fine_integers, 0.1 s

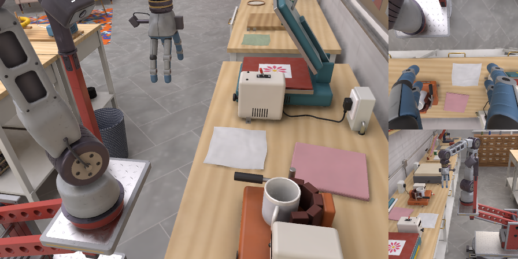R 491 237 348, 0 0 -100, 0 100 0, 126, tips 18 -74 147, 18 74 147, -18 74 147, -18 -74 147. Base. Camera 733 -533 693, -19 80 -58, 98 19 -6
49143,23658,34798,-4,-31413,-10,12610,1842,-7382,14668,1842,7363,14674,-1842,7363,14674,-1842,-7363,14674,0,0,0

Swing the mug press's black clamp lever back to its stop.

50454,22881,33998,-4,-31413,-10,12283,1842,-6782,14668,1842,6763,14674,-1842,6763,14674,-1842,-6763,14674,8,-1,0
